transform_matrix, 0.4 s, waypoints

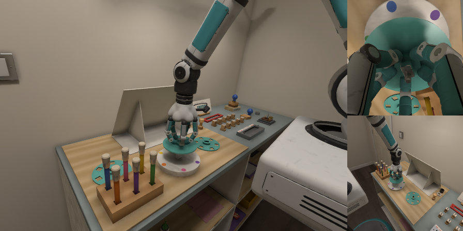R 473 42 111, 0 0 -100, -22 98 0, 31, tips 0 -20 146, 23 -7 146, 15 22 146, -14 20 147, -20 -6 146. Base. Camera 111 480 420, 64 -69 -35, -71 -70 8
matrix: -0.976 -0.217 -0.004 0.473 -0.217 0.976 -0.002 0.042 0.004 -0.001 -1.000 0.111; gripper: 0.031; thumb: 0.000 -0.020 0.146; index: 0.023 -0.007 0.146; middle: 0.015 0.022 0.146; ring: -0.014 0.020 0.147; little: -0.020 -0.006 0.146
base: 0.000 0.000 0.000

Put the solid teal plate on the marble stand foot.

matrix: -0.976 -0.217 -0.002 0.473 -0.217 0.976 -0.001 0.042 0.002 0.000 -1.000 0.080; gripper: 0.016; thumb: 0.000 0.006 0.130; index: -0.011 0.008 0.121; middle: -0.004 -0.010 0.122; ring: 0.007 -0.012 0.121; little: 0.010 0.007 0.123
